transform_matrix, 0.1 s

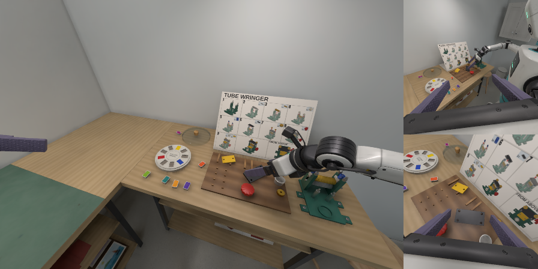R 539 -188 67, 50 30 -81, 52 -86 0, 118. L 261 299 341, 44 -82 -38, -80 -54 25, 128. Base. Camera 157 9 488, 81 9 -58, 11 -99 0
right matrix: 0.693 0.518 0.500 0.539 0.423 -0.855 0.299 -0.188 0.583 0.004 -0.812 0.067; gripper: 0.118
left matrix: 0.409 -0.801 0.437 0.261 -0.193 -0.543 -0.817 0.299 0.892 0.250 -0.377 0.341; gripper: 0.128
base: 0.000 0.000 0.000

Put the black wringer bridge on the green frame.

right matrix: 0.689 0.527 0.498 0.540 0.428 -0.850 0.308 -0.187 0.586 0.001 -0.811 0.061
left matrix: 0.409 -0.802 0.436 0.261 -0.193 -0.543 -0.817 0.299 0.892 0.250 -0.377 0.341
